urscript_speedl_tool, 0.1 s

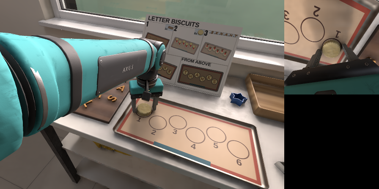R 27 427 418, 0 100 0, -98 0 -20, 69. Camera 448, 3 65 76, 100 -4 0

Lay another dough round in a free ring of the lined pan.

speedl(in_tool([-0.052, 0.058, -0.152, 0.00, 0.00, 0.00]), a=5)
rq_move(94)
